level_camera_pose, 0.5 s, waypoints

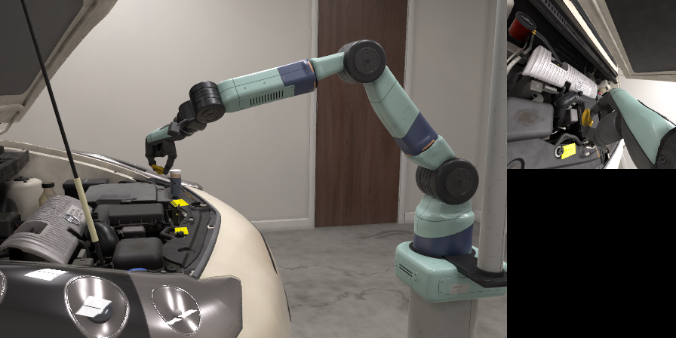R -242 201 1224, -11 93 35, -92 -23 32, 6, tips 16 32 124, 16 61 125, 7 45 63, -10 43 56, -22 41 51. Camera 1211, 0 17 99, 100 0 0
R440550556489593535408477532006t500500500i500500500m500500500r500500500l500500500

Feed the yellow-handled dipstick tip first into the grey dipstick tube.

R430527553473596501416476549000t502516495i502485495r500499500
